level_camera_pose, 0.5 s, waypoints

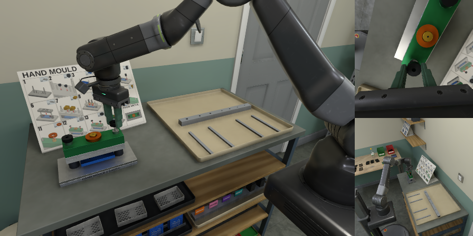R -196 351 604, 0 100 0, -85 0 53, 30. Base. Camera 499, 1 48 88, 100 -3 0
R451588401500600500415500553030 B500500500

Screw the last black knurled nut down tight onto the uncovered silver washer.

R451590401500600500415500553000
